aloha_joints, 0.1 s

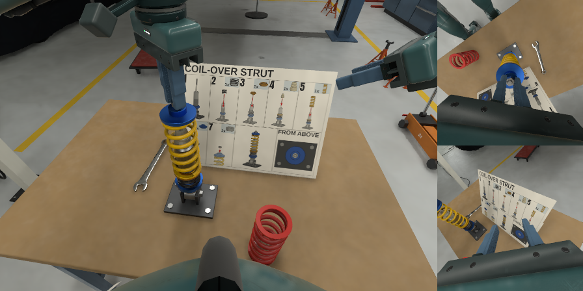R joints 47 62 -17 119 -95 77 4, 480 -247 331, 60 49 -63, 64 -77 0, 50. L joints 107 26 -81 96 -72 104 -157, 421 74 324, -1 1 -100, 78 63 0, 16. Torso joints 311. Base. Head 0 45. Camera 110 0 521, 71 0 -71, 0 -100 0
[1.872, 0.449, -1.420, 1.680, -1.257, 1.821, -2.739, 0.15, 0.825, 1.088, -0.294, 2.081, -1.655, 1.351, 0.062, 0.45, 0.311, 0.000, 0.000, 0.000, 0.002, 0.785]

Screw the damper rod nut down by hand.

[1.869, 0.448, -1.421, 1.674, -1.262, 1.820, -2.750, 0.00, 0.826, 1.086, -0.295, 2.079, -1.656, 1.351, 0.061, 0.45, 0.311, 0.000, 0.000, 0.000, 0.002, 0.785]
